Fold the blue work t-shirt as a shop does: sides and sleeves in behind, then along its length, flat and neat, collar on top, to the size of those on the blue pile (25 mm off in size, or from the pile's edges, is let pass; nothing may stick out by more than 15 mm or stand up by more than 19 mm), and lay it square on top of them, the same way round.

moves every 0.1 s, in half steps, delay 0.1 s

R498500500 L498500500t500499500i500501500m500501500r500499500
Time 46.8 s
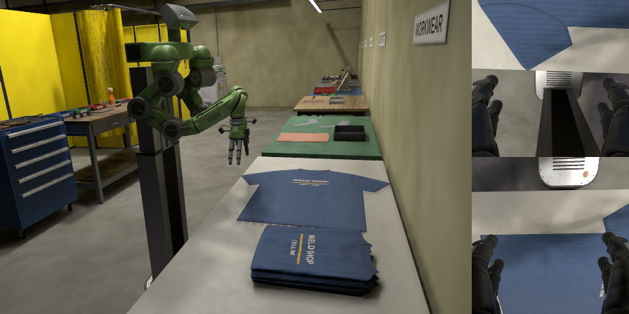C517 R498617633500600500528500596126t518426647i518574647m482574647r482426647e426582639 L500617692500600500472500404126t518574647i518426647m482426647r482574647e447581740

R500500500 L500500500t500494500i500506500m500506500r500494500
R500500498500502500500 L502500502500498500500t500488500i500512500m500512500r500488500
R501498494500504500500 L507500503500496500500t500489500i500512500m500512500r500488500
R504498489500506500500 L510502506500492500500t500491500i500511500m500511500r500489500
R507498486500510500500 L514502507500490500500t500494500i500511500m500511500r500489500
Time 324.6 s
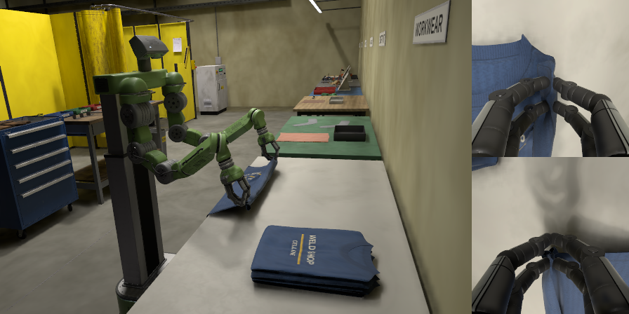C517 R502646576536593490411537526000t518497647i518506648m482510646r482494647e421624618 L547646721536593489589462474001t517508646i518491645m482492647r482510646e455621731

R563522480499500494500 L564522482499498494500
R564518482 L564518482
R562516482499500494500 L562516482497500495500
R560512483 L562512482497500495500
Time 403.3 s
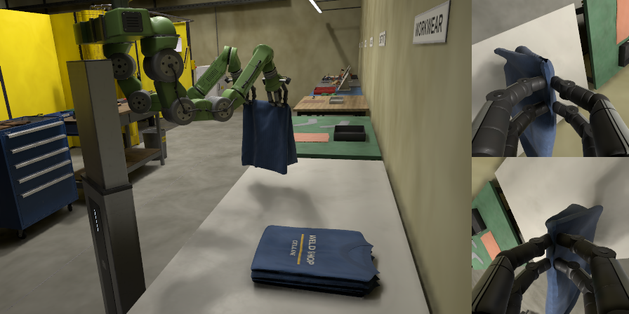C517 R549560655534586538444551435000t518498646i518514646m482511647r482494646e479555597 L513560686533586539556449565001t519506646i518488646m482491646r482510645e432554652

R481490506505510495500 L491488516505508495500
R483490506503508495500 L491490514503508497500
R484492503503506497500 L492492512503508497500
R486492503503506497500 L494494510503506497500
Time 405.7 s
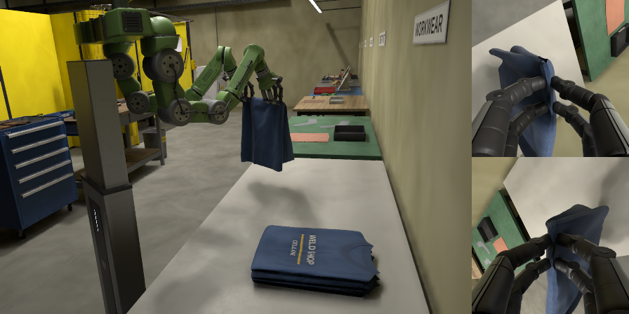C517 R545558657540583538440556443000t518498646i518514646m482511647r482494646e475558597 L512557691540583539560444557001t519506646i518488646m482491646r482510645e429557655

R499498496 L494498501
L494498501
L494498501
hold
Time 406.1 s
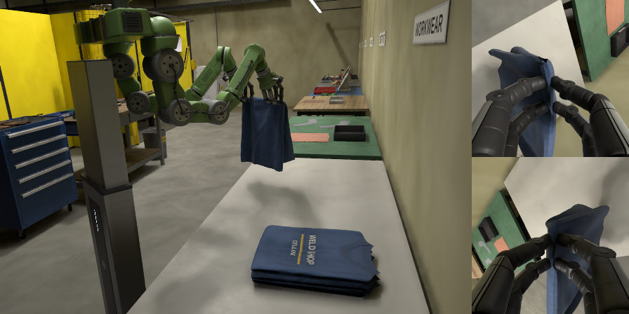C517 R545558656540583539440556443000t518498646i518514646m482511647r482494646e475558597 L511558692540583539560444557001t519506646i518488646m482491646r482510645e429557655

hold
hold
B500499498
B499497492
B497494482
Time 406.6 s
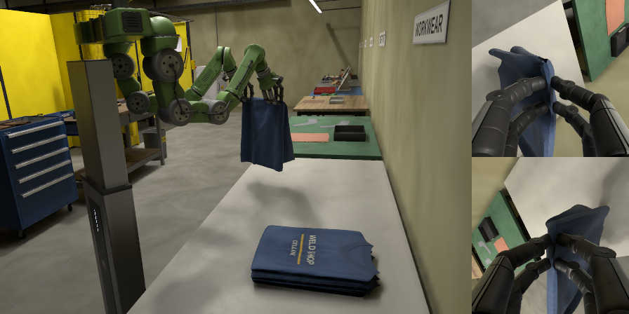C517 R545557656541583539440556443000t518498646i518514646m482511647r482494646e475558597 L511558691541583539560444557001t519506646i518488646m482491646r482510645e429557655

B496490471
B495486460
B493482451
B491479443
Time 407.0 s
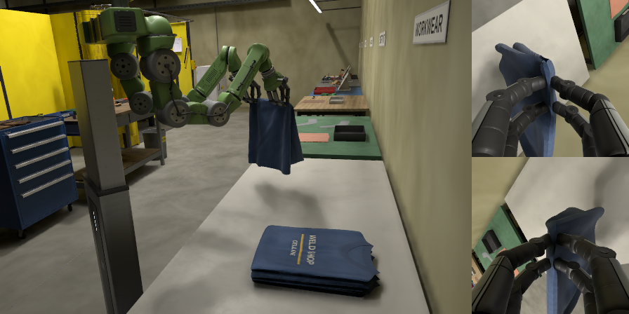C517 R552557637544583534435556449000t518498646i518514646m482511647r482494646e476558586 L521558675544583535565444551001t519506646i518488646m482491646r482509645e435557648

B490477436
B490475430
B489474425
B488473422
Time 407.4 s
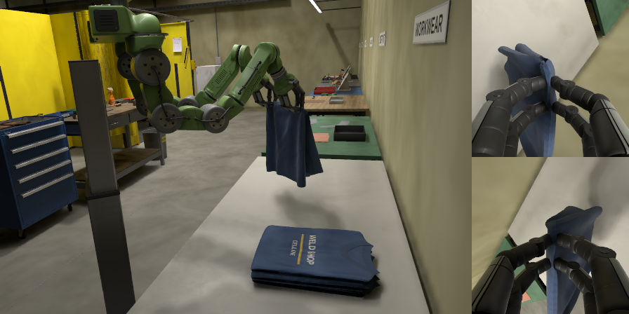C517 R560558593550583526426556463000t518498646i518514646m482511647r482494646e476558560 L537558637550583526574444538001t519506646i518488646m482491646r482509645e447557628

B487472418
B487471417
B487471418
B488471419
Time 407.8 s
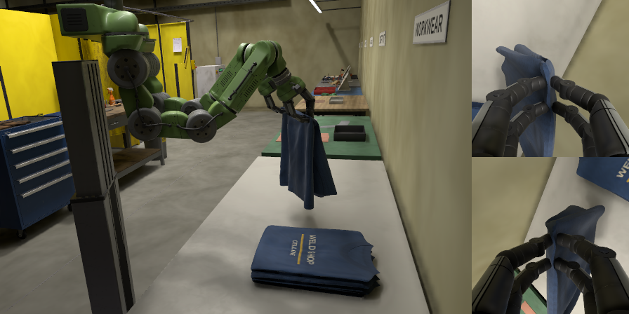C517 R558558540554583513419556481000t518498646i518514646m482511647r482494646e468558528 L546558588555583513580444519001t519506646i518488646m482492646r482509645e456557601

B488472422
B489474427
B490477433
B491479440
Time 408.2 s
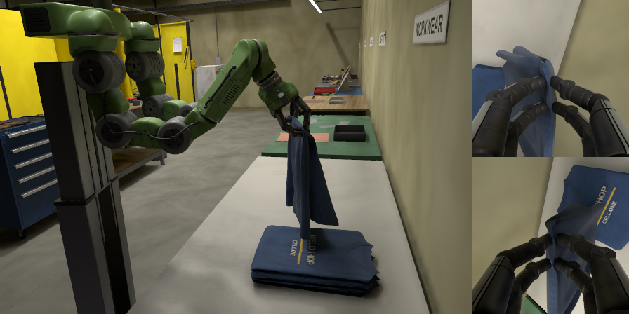C517 R544558491556583501417556500000t518498646i518514646m482511647r482494646e454558499 L544558540556583501583444501001t520506646i518488646m482492646r482509645e459557573

B492481448
R497498507498500500500 B494484457
R498498502 B495488466
L499498504500502500500 B497492476
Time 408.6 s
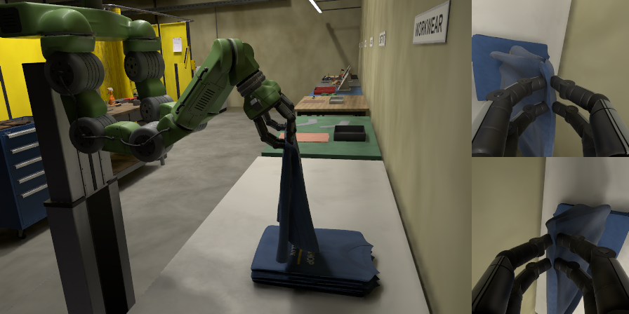C517 R529557462556583492418556511000t518498646i518514646m482511647r482494646e441558482 L536557511556583493582444489001t520506646i518488646m482492646r482509645e457557554

B498496486
hold
R500498508
L499498506
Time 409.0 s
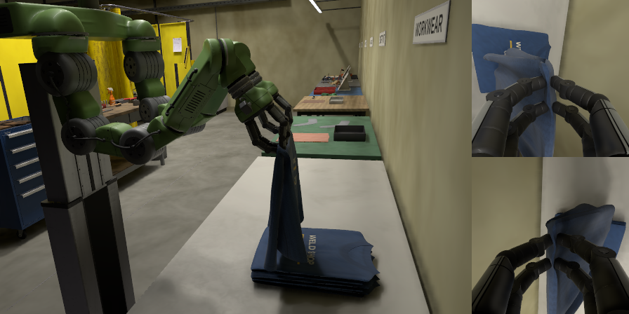C517 R525558455555583490418556514000t518498646i518514646m482511647r482494646e436558477 L534558504555583491581444485001t520506646i518488646m482492646r482509645e456557549

hold
hold
hold
hold
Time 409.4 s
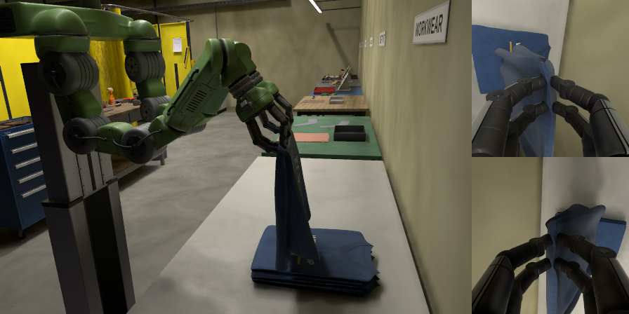C517 R526558456555583490418556514000t518498646i518514646m482511647r482494646e436558477 L534558504555583490581444485001t520506646i518488646m482492646r482509645e456557549

hold
hold
hold
hold
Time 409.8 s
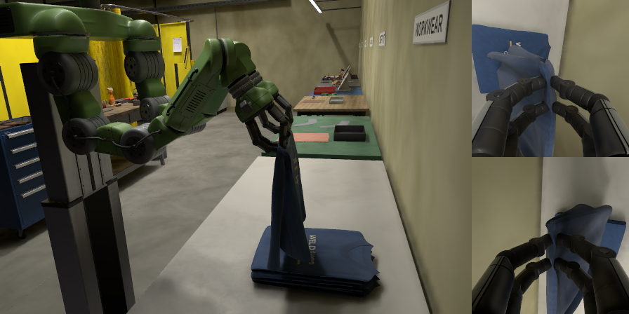C517 R526558456555583490418556514000t518498646i518514646m482511647r482494646e436558477 L534558504555583490581444485001t520506646i518488646m482492646r482509645e456557549

hold
hold
hold
R498498502 L498498502
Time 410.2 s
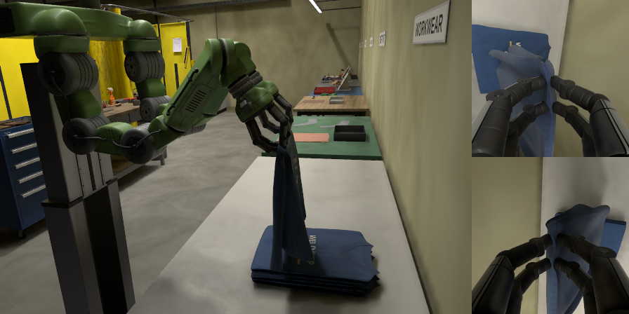C517 R526558456555583490418556514000t518498646i518514646m482511647r482494646e436558477 L534558504555583490581444485001t520506646i518488646m482492646r482509645e456557549

R503498503500500498500 L503498503
R507498505 L507498505500500498500
R511498504500500498500 L511498504
R515498503499502496500 L517498504499502496500
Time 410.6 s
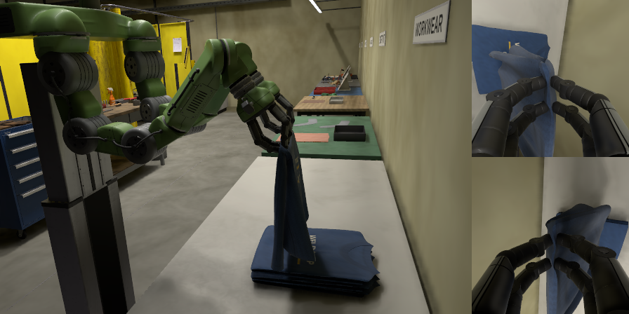C517 R527557456556582490419557514000t518498646i518514646m482511647r482494646e437558477 L535558504556582490581443485001t520506646i518488646m482492646r482509645e456557549

R519498504499502494500 L521498504499502494500
R524498505499502494500 L526498505499502494500
R526498507501502494500 L530498506499502494500
R530498508500502492500 L534498507498502492500
